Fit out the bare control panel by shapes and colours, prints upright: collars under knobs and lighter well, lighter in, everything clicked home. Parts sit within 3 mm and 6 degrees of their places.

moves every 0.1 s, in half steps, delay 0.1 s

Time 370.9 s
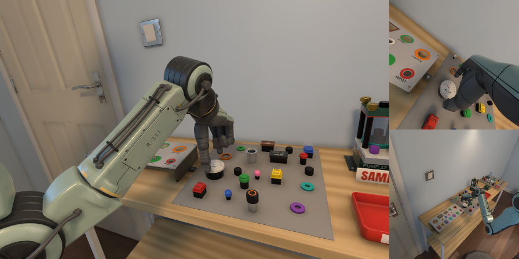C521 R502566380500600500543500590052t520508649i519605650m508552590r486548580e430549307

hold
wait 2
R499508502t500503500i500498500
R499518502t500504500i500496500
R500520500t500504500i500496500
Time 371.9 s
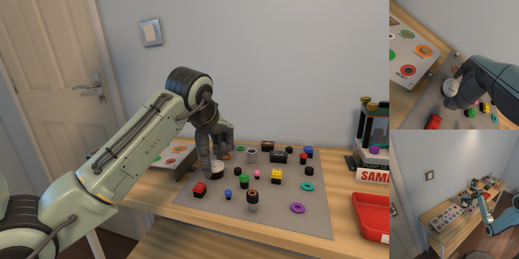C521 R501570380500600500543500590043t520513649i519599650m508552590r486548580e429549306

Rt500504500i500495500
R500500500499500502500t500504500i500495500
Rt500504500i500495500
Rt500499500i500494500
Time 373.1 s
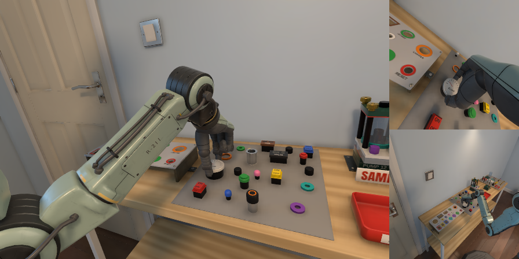C521 R501570380500600500543501590033t519519648i519590650m508552583r487548574e429549306

R488432507
R473420516m500500497r500501497
R449430531
R427450543m500501497r500501498
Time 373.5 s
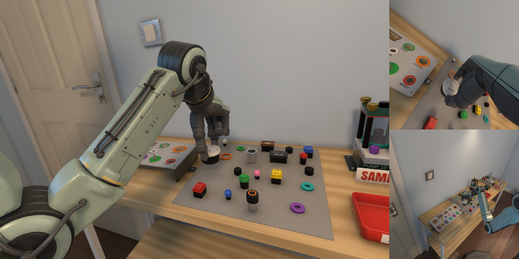C521 R499557382500600500543500590033t519519648i519590650m508552579r486549570e433548310

R415472550
R409488553m500501499r500502499
R408496554
R409498553
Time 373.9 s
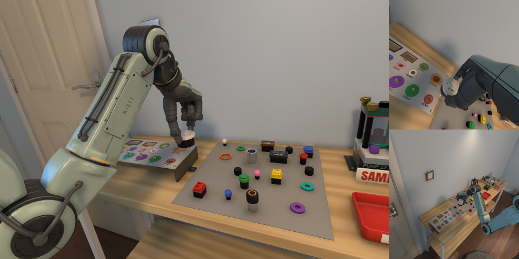C521 R481550392500600499543500590033t519519648i519590650m508553576r486551568e429548314

R410500554
R410500554
R408500554
R409500553
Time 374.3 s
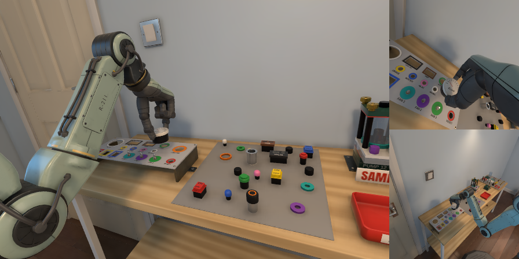C521 R461549404500600499543501590033t519519648i519590650m508554576r486552568e422548318

R410500554
R410498554
R409498553
R409500553
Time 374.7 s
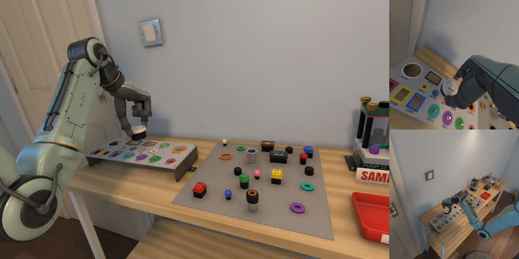C521 R441549417500600499543501590033t519519648i519590650m508554576r486552568e417547324

R411502552
R419504548
R436516537
R455530526
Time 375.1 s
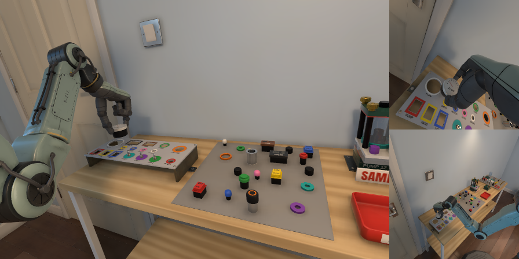C521 R421550428500600499543501590033t519519648i519590650m508554576r486552568e411545331

R477534514
R493530503
R500518500
hold
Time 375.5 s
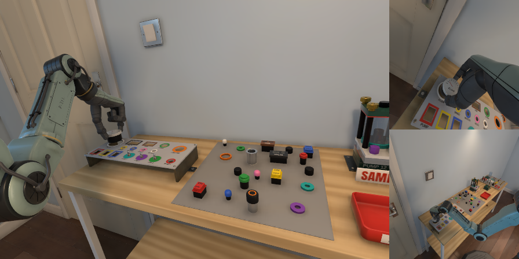C521 R415557432500600499543501590033t519519648i519590650m508554576r486552568e408545330

hold
hold
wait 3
R499500497502498501500
R499502497
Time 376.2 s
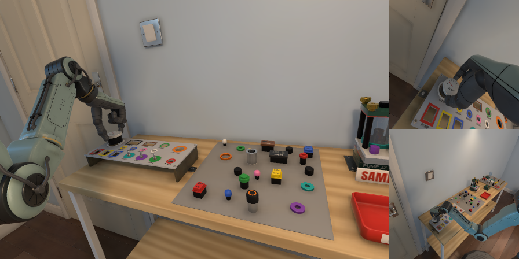C521 R415558432500600500543500590033t519519648i519590650m508554576r486552568e408545330

R500504500
R500506500
R500508500
R500506500
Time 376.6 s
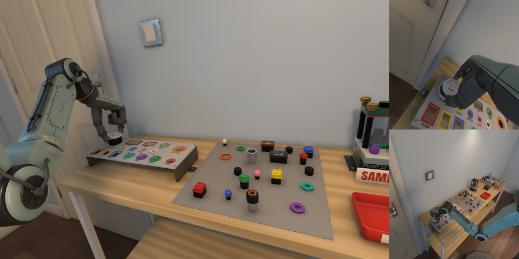C521 R415559432499600500542500591033t519519648i519590650m508554576r486552568e409546328

hold
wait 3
R500500500
hold
hold
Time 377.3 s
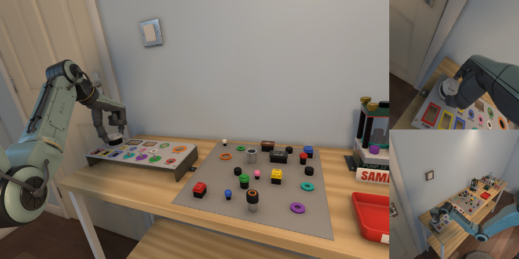C521 R415560432499600500542500591033t519520648i519590650m508554576r486552568e409546328

hold
R500504500
R500508500
R501510498
R500510500503500499500
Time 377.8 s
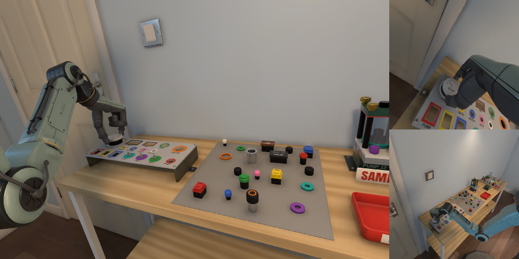C521 R415561432499600500542500591033t519520648i519590650m508554576r486552568e409546328

R500510500
R500510500
R500506500
hold
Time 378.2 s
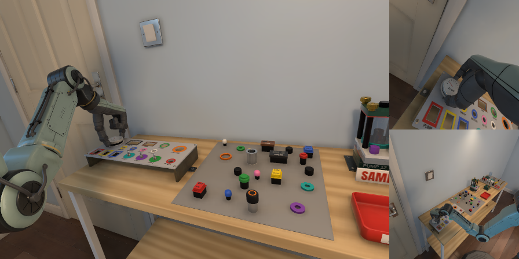C521 R415563432500600501542499591033t519520648i519590650m508554576r486552568e409547326

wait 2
R500498500t500509499i501491499
Rt500501500i500499500
R500498500t500499500i500501500
hold
R500498500t500499500i500501500
R500496500
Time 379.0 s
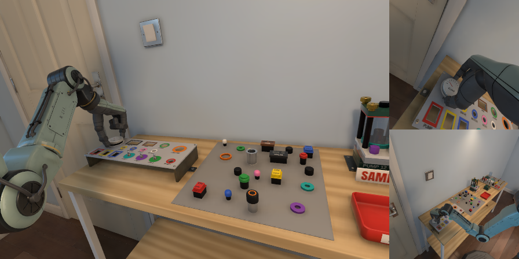C521 R415563432500600501542499591036t519518648i519593650m508554576r486552568e409547326

R499484497t500496500i500504500
R499476494t500497500m500499504r500498504
R493482486m500500507r500497507
R487492475m500500507r500497508
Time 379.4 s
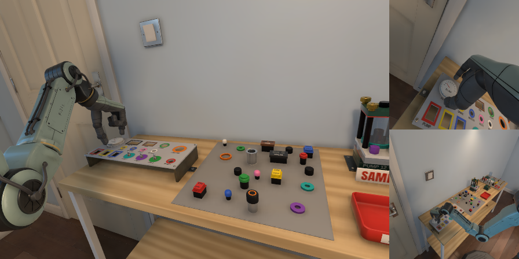C521 R414559431500600502542499591041t519515648i519596650m508553579r487550570e409546327

R486498470497500501500m500500507r500499506
R487500468m500499506r500500504
R488506471498500499500m500499505r500500503
R487512475i500501500
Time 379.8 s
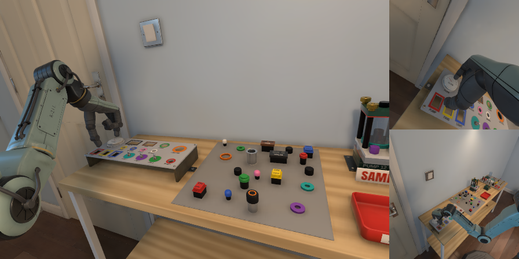C521 R411559424500600501542500591041t519514648i519597650m508552588r487548578e408548323

R493522486
R499530494
R501532498i501501500
R499540497
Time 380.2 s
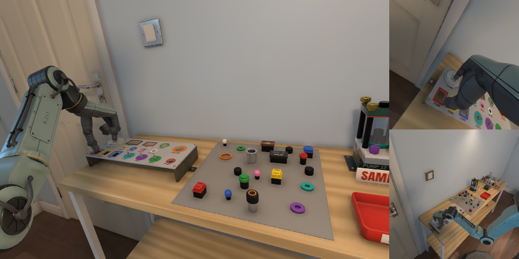C521 R410562422500600503542497591041t519514648i519597649m508552589r487548580e407549318

R501538498
hold
R500536500i501502502
hold
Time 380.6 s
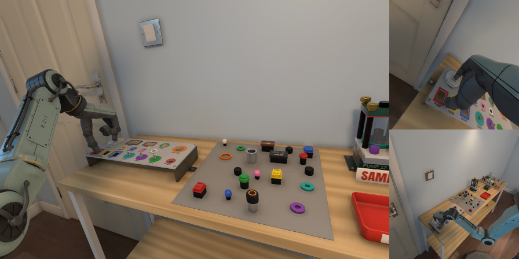C521 R410562422501600506542494590041t519514648i519596649m508552589r487548580e408549316

R499532497t500502501i501499502
R501514498t500505501i501496501
R508492498t500505500
R536468492t500504500
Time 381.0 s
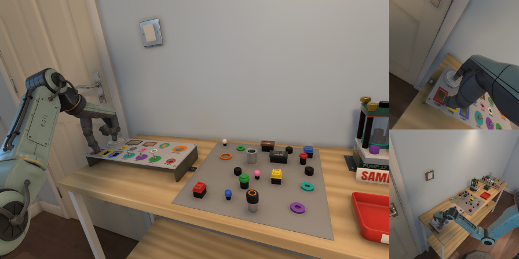C521 R410562422501600504542496591037t519517649i519596650m508552589r487548580e407549316

R566450486t500505499i500495499
R588462478t501516498i501486498m500500497r500501497
R601484477t501500500i499500500m500501500r500500501
R605496478i499504501r500500501
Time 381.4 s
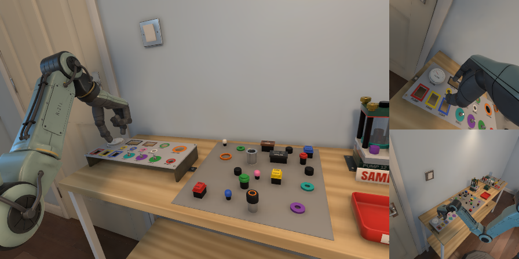C521 R426554418500600501542499591020t520528648i520584649m508552588r487549578e411548320

R605500478m500500502
R606500476i500502500
R606500476
R606500476
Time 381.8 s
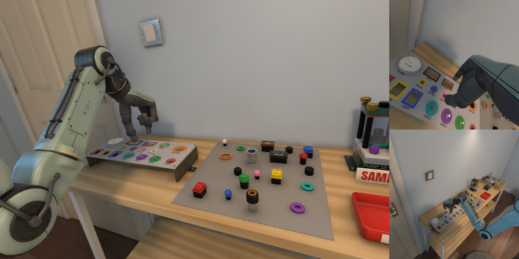C521 R449554413499600500542500591031t520521649i519591650m508552590r487548580e418549318

R606502476
R606500476500498500500
R603500476
R603500476499500497500
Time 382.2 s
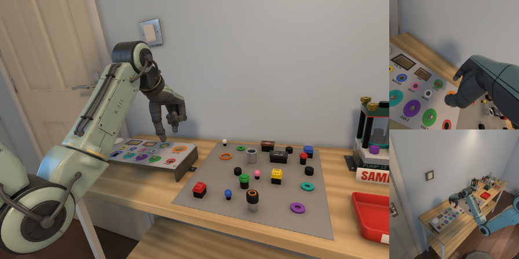C521 R473554407499600500541500591032t520521649i520591650m508552590r487548580e426547319

R605500475499500497500
R606500476
R606500476
R603500476
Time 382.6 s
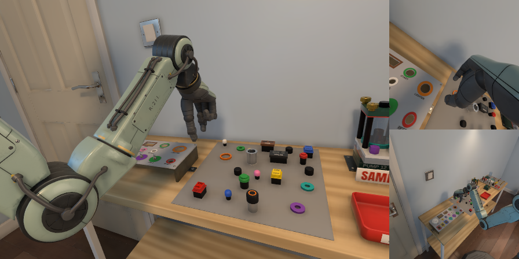C521 R496554402499600500541500591032t520521649i520591650m508552590r487548580e436544321

R603500476
R605500478
R606498476501498498500
R606500476
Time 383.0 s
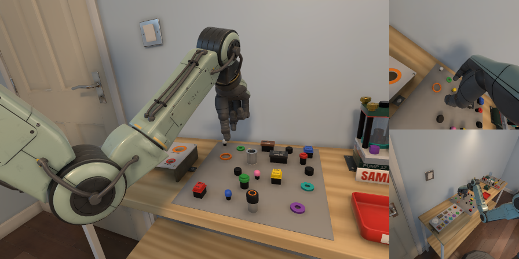C521 R519554396499600500540500591032t520521649i520591650m508552590r487548580e449539322

R605502475
R599514476
R590528479
R564544486
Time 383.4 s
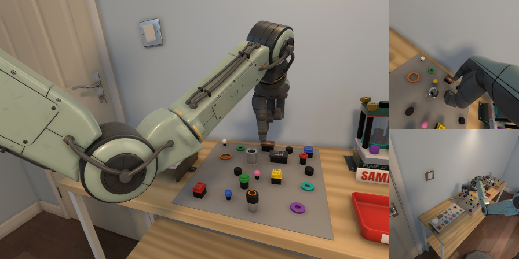C521 R542557391499600500540500592032t520521649i520591650m508552590r487548580e463531323

R536552492
R514548497
R503536499
R499520502
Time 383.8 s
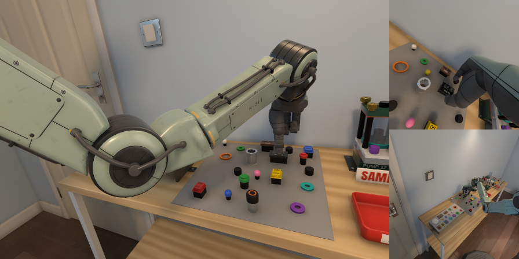C521 R550566389499600500540500592032t520521649i520591650m508552590r487548580e468529322

R499506502
hold
hold
hold
R497508501t500505500i500496500
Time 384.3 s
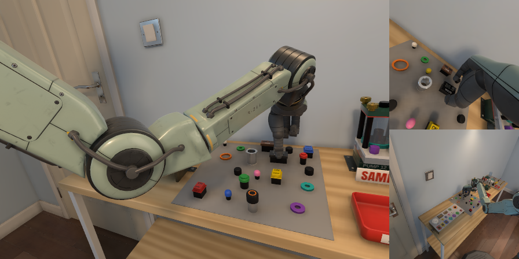C521 R549568389500600500540500592032t520521649i520591650m508552590r487548580e467529322

R496518500t500506500i500495500
R498520499500498500500t499506500i500495500
R500516500t499504500i500494500
Rt499504500i500495500
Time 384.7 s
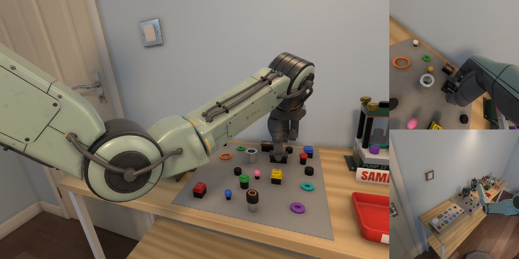C521 R549571389500600500539500592023t520527649i520586650m508552590r487548580e466530321

R500502500t500504500i500494500
R500500500t501504500i501494500
Rt501505500i501494500
Rt500505500i501494500
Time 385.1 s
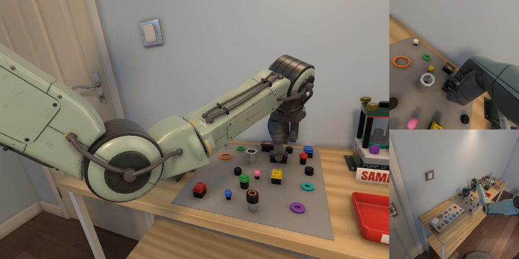C521 R549572389500600500539500592015t520531649i520579650m508552590r487548580e466530321

Rt500503499i500496499
Rt500509497i501490497m500500497r500500498
Rt501516496i502484495m500499496r500500496
Rt502518495i503483494m500500496
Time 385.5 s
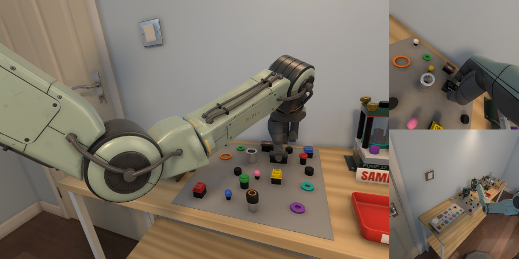C521 R549572389500600500539500592013t519532648i521577650m508552588r487549578e466530321

Rt502519495i503482494m500500496r500500496
Ri503483495m500500496r500500497
Rm500500496r500500497
R500496500m500500496r500501497
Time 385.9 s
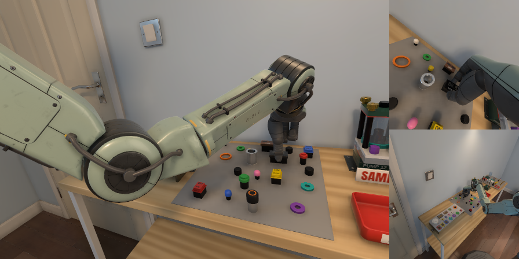C521 R549572389500600500539500592012t519533648i521576650m508552583r487549574e466530321

R500478500
R497456501m500500496r500501497
R488432504
R473420509m500501498r500501497
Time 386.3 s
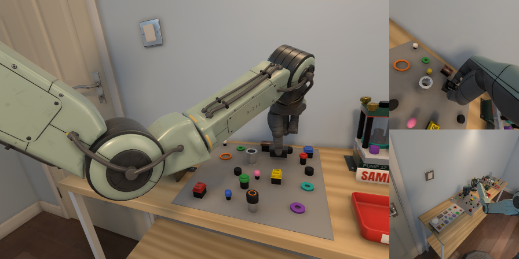C521 R548566389500600501539499592012t519533648i521577650m508552578r487550570e467530321

R446430517
R420448527m500502499r500502498
R406470532
R400488533499502502500
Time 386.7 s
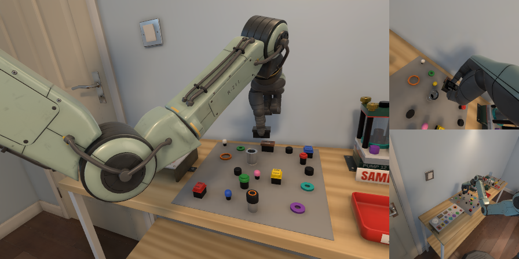C521 R535552394501600501539499592013t519533648i521577650m508554576r486552567e463532323

R398498532
R400500533
R400502533
R400502533499500502500
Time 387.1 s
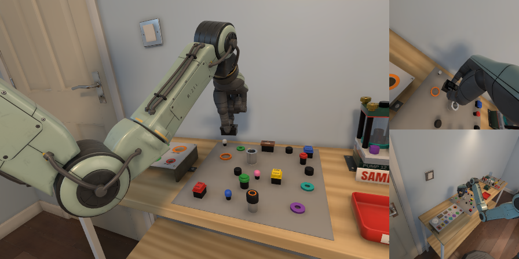C521 R513551401501600500540499592013t519533648i521577650m508554576r486552567e450538325

R400500533
R400500533t503518495
R401500531
R401500531499502502500
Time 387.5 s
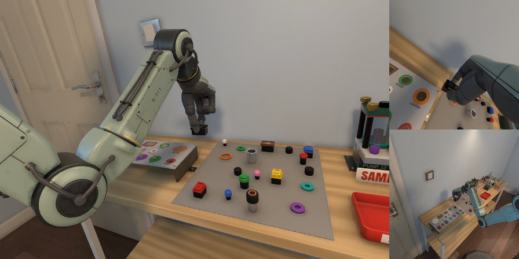C521 R491551408500600500540500591013t520533648i521577650m508554576r486552567e439542325

R401500531
R400500533
R400500533502500501500
R401500531
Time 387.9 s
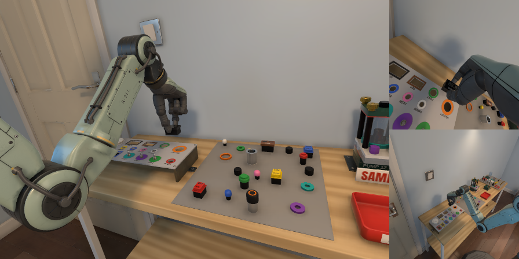C521 R469551416500600500542500591013t520533648i521577650m508554576r486552567e429545326

R401500531
R403500532
R406500532
R412504529
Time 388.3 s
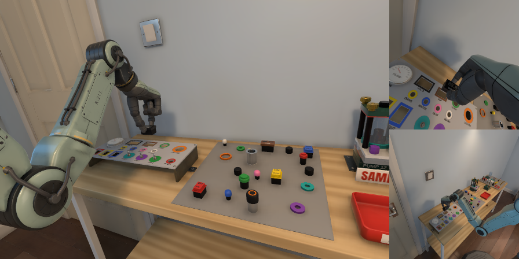C521 R447551423500600500542500591013t520533648i521577650m508554576r486552567e421546327

R428518523
R451532516
R476534508
R493530500
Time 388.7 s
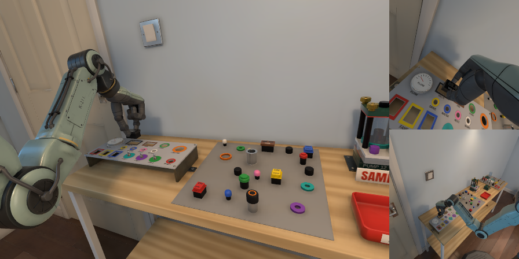C521 R434556427500600500542500591013t520533648i521577650m508554576r486552567e415546327

R501516498500502500500
R501504498
hold
R500500500
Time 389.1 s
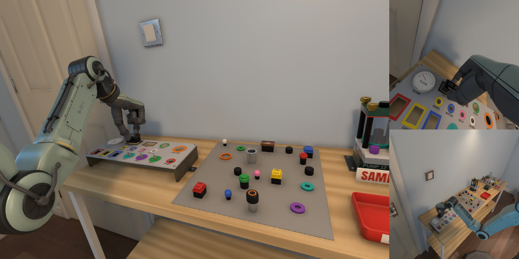C521 R433559427500600500543500590013t520533648i521577650m508554576r486552567e414547326

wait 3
R500502500503502499500
R500504500506502499500
R500506500
R500506500
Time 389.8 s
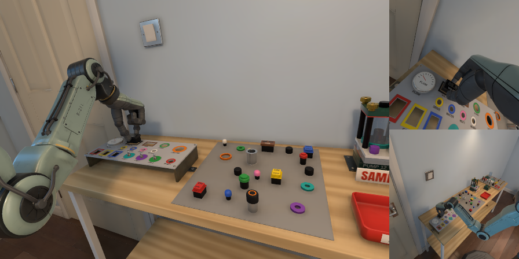C521 R433560427501600502543498590013t520533648i521577650m508554576r486552567e414547324

R500508500
R500508500
hold
hold
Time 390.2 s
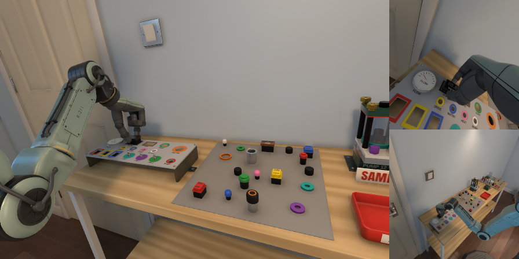C521 R433561427501600502543498590013t520533648i521577650m508554576r486552567e414547323

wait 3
R500506500
R500512500502500501500
R500510500
hold
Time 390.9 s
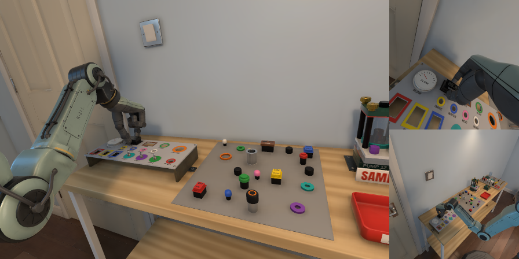C521 R433562427500600503543498590013t520533648i521577650m508554576r486552567e414548322

hold
Rt502513497i501486496
R500498500t501504499i501495499
Rt500499500i501500500
Ri501501500
